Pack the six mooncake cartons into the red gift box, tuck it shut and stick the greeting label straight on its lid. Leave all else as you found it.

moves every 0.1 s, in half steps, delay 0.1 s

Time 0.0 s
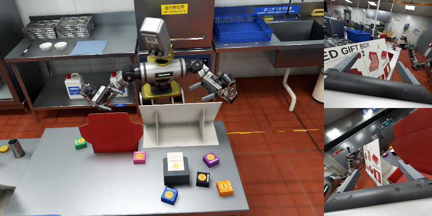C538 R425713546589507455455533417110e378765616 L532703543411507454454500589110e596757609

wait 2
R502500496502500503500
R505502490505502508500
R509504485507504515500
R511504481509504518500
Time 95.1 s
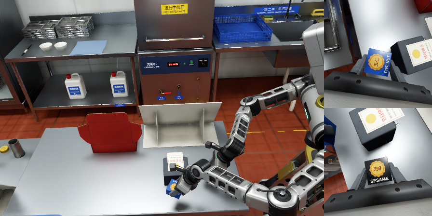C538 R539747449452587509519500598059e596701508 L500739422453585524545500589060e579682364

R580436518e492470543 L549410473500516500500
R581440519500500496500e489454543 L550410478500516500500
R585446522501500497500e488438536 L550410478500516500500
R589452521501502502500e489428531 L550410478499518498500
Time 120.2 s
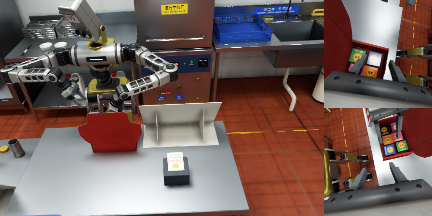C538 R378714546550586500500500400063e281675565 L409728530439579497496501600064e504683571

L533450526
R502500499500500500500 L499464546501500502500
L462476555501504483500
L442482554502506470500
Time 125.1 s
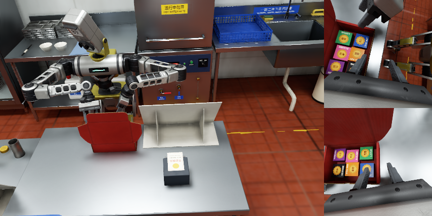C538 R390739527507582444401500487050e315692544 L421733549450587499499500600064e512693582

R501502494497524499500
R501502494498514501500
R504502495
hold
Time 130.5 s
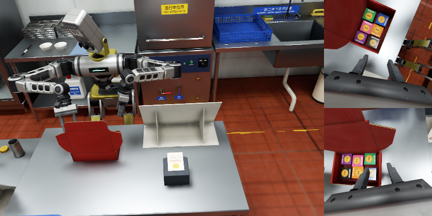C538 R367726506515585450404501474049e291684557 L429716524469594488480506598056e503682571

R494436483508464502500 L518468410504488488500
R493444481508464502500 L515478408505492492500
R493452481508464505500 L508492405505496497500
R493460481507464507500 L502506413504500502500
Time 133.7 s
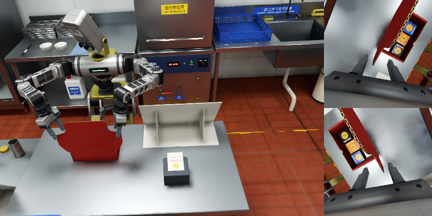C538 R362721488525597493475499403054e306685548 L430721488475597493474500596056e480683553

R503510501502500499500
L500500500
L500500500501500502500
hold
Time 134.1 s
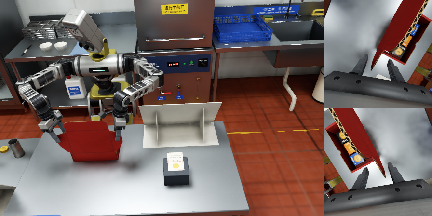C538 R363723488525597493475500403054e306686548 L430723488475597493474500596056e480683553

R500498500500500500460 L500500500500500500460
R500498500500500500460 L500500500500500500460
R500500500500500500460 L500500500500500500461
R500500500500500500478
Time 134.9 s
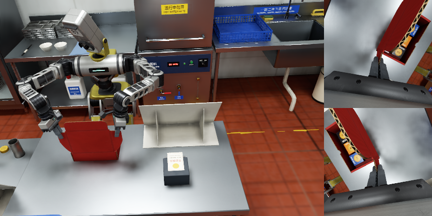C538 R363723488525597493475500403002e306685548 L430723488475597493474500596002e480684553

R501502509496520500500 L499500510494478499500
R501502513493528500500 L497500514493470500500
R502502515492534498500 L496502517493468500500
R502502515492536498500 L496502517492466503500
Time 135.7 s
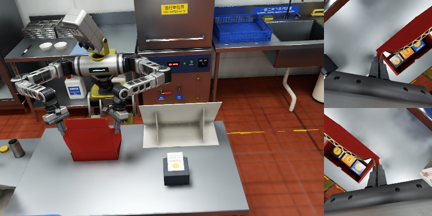C538 R364724494520594472437491423002e297684553 L428724494480594472436509576002e490682559

R506504513492536495500 L494504513492466505500
R506504513491536494500 L494504513492466505500
R506504513491534494500 L494504513492466505500
R506504513491534494500 L494504513493466507500
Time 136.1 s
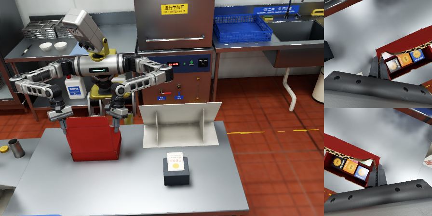C538 R366725497515590460417489446002e295684554 L427725498486590459416511553002e493681562

R508506512491534494500 L491504513493466507500
R508506512490534492500 L491506513491466508500
R508506512490534492500e505496497 L491506513491466508500
R508506512492534491500e507494496 L491506513492466510500
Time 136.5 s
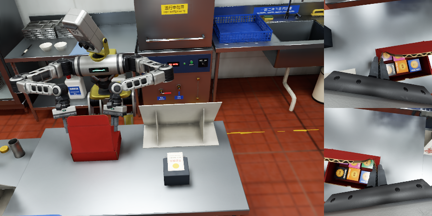C538 R368726500508586450405492470002e296683554 L425726500492586449405508529002e493681562

R508506512491534489500 L493506512492466510500
R508506512491534489500 L493506512490468511500
R506506510489532490500 L493506512490468511500
R506510513485526491500 L494510513487474509500
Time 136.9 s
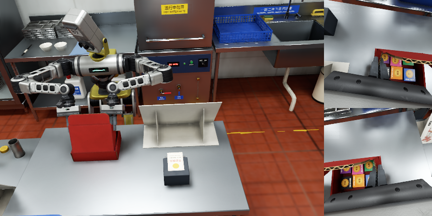C538 R369727502502581442400498495002e298684552 L423727503499581442400502504002e491682560

R504514517479518492500 L496514517481482507500
R500520522473510496500 L500520522474490505500e507510503
R499524524469504501500 L502524525469496501500
R498522523472500501500 L502522522474500500500
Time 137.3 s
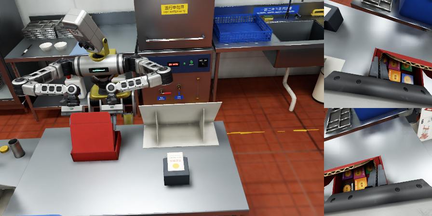C538 R370731507500567426400502502002e298688551 L423731507502567426400498496002e492685560

R498518515479500501500 L502520518478500500500
R498510508488500500500
L500506504498500501500
L501502502
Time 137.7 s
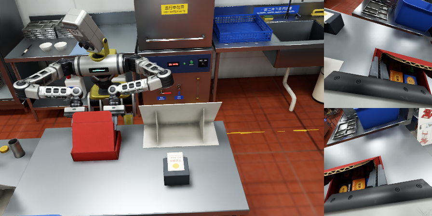C538 R370733509500558419400502501002e298691551 L423733509501558419400498497002e493688560

hold
R500500500502502499528
hold
R500500500
hold
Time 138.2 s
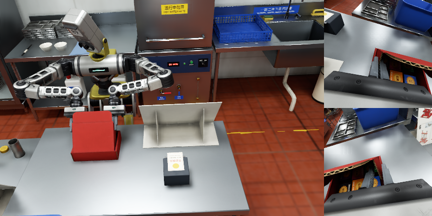C538 R370734509500558419400502502031e298691551 L423733509501558419400498497002e493688560

R500498504
R501482523e503482501
R500464545
R491460546502498489500
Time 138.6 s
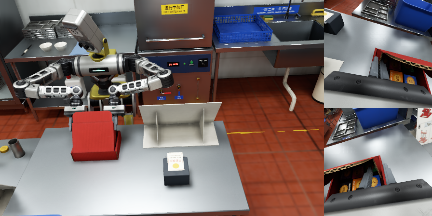C538 R370731513500559419400502502030e298688551 L423733509501558419400498497002e493688560

R477464531504496476500
R460470516511492472500
R448476505519490471500
R442480494523492473500
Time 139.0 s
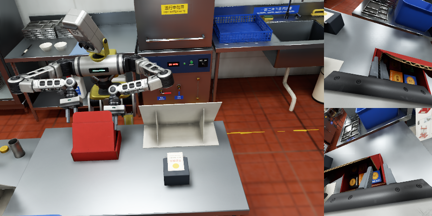C538 R365724519511561422401517499030e286688560 L423733509501558419400498497002e493688560

R439482489524492475500
R439482487526494474500
R441484486526496474500
R450488485523496473500
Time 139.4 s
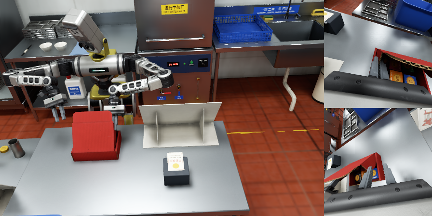C538 R351720517529571436407537499030e270689582 L423733509501559419400498497002e493688560

R458492486521498470500
R471492488520502468500
R481494489518502469500
R492496491517502468500e497500514
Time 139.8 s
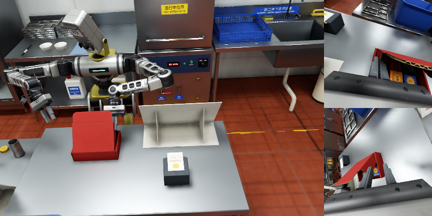C538 R341717514548571449420559507030e265692593 L423733509501559419400498497002e493688560

R498498494516502466500
R504498495514502467500
R510500496516502469500
R513498499517502468500
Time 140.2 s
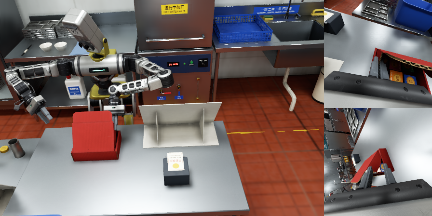C538 R341716512563564456435574515030e265692594 L423733509501559419400498497002e493688560

R516498499517500468500
R519498500517498468500
R523498502518498469500
R524500504521498470500
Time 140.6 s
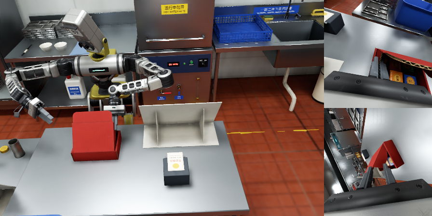C538 R345716512579550465458586528030e265694593 L423733509501559419400498497002e493688560

R523500502521498470500
R524500504521496470500
R527498504521494470500
R527498504522494472500
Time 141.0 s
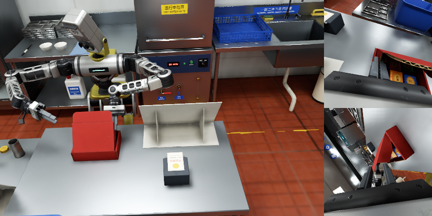C538 R350716513589537473475588540030e266696591 L423733509501559419400498497002e493688560

R527498504523494473500
R528498506523492473500
R530498507524490475500
R529498505525490477500
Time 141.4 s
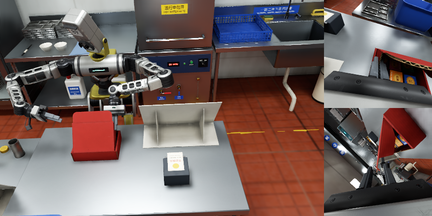C538 R357715514597519484493582556030e269701585 L423733509501559419400498497002e493688560

R529498505525490477500
R529498505526488478500e517512470
R530498507526486481500
R537496505520488487500
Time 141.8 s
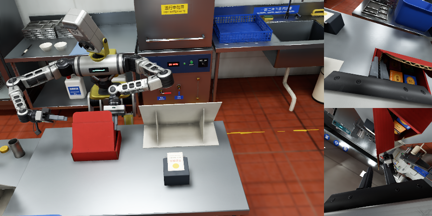C538 R363715515600505496500570572030e272704578 L423733509501559419400498497002e493688560

R543498501513492494500
R550500501506496498500
R548500500
R529500501
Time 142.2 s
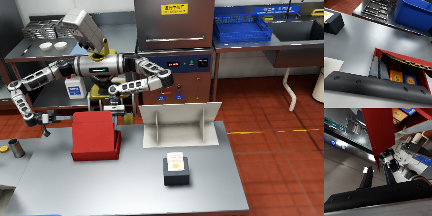C538 R373714516600500501499563578030e276706573 L423733509501559419400498497002e493688560

R510500501
hold
hold
hold
hold
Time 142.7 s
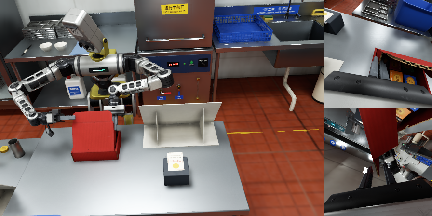C538 R376714516600500501499563577030e277706572 L423733509501559419400498497002e493688560

R499500498500500500470 L500502500502500499538
hold
L500502500501500502500
hold
R501504502493500500500 L499488513
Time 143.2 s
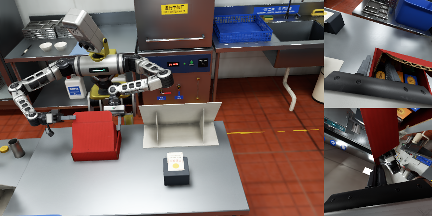C538 R375714516600500501499563577002e277706572 L423734510501559419400498497040e493688560

R502508506478500500500 L498472534
R500510507468500499500 L497458547501504497500
R500510507465500501500 L496448545504514495500e515460519
R502510506462500500500 L493446533507522493500
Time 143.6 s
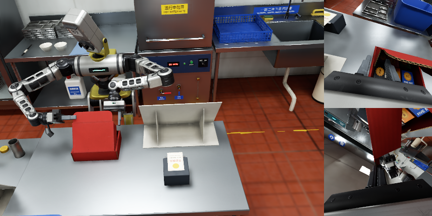C538 R375715517600500501499576565002e276708573 L422727517499560420400499500040e495683563

R502510506462500500500 L492450517508528490500
R500512504462500500500 L492454505508532490500
R502512503462500500500 L491456501508534490500
R500516504461500501500 L489450498505534490500
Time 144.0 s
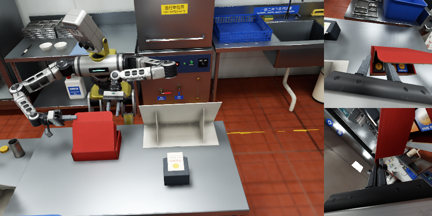C538 R375716518600499501500589546002e276710574 L421718521489565424402505519040e499678568

R500518504462500503500 L488450496505534490500
R502520503461500506500e502502499 L488452496506534491500
R502520503461500506500 L488454493506534491500
R502518503460500504500 L489456490505532490500
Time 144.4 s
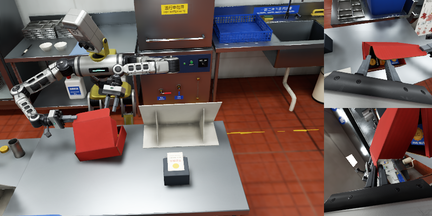C538 R375719519600498501502599517008e276713575 L418707520474571434413512547041e502674573

R502516503460500504500 L487458487505532490500e494480502
R501516502458498505500 L484458482507532488500
R501516502458498505500 L482464476510530486500
R496516498461500506500 L475486461515522486500
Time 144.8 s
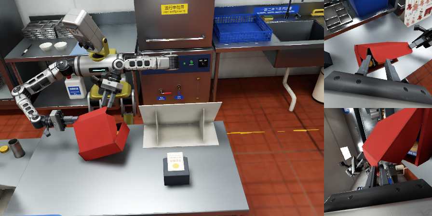C538 R376721519600498501502599488005e277716575 L415697517466577446428516568040e499669571

R496512498462500503500 L465504442519508485500
R500510496462500500500 L465526434519492488500
R500510496464500499500 L471542440516478492500
R498510494464500499500 L478550447512468497500
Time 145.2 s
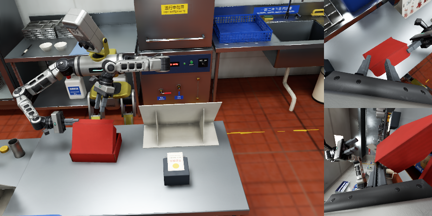C538 R376724519600500501500594465002e278718576 L409698506471586457433513573040e487667562

R500512493464500499500 L481554455510464501500
R500512493464500499500 L484556460508464502500
R499512491464500499500 L486556464508464502500
R500510496479500497500 L486554466507466503500
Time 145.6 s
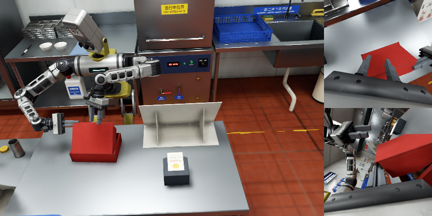C538 R376726518600501501500580440002e279720576 L404710496482590460416508554040e476669555

R501506502506500498500 L485556469506466501500
R500504507525502498500 L487558468506464501500e453512482
R500504512529502498500 L487560468505464504500
R499502510529500498500 L485564469505466504500
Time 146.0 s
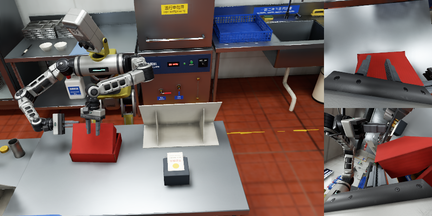C538 R376727519600501501500581441002e278720577 L401724488493592461404504526040e463674549

R499500510532500498500 L485572469507466503500
R499500510532500498500 L484572472507470503500
R499500510531500499500 L487566475506480501500
R499500510529500501500 L491548482503488501500
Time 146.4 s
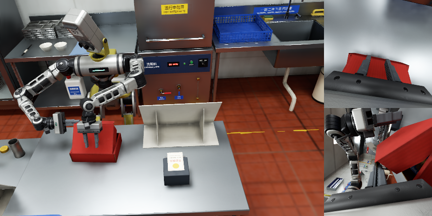C538 R376727521600500500500591459002e277719578 L398738482499594465400500505040e455680546

R498500511529498498500 L495520492
R498498508522498498500e496488500 L499502498
hold
R499500503503500501500
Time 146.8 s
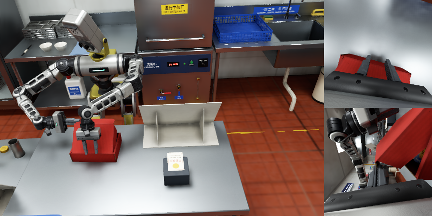C538 R376726522600500501500598479002e276717578 L396744479500594466400500499040e450684545

hold
hold
hold
R500500500499500498514 L500500500501500502540
L500500500501500502540
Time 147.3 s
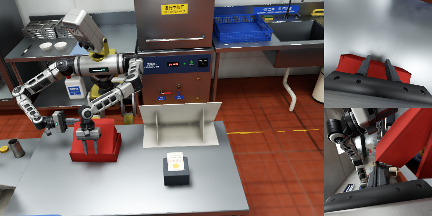C538 R376726523600501501500598479002e276717578 L396744479500594466400500499040e451684545

L500500500500500500540
L500500500500500500520
hold
hold
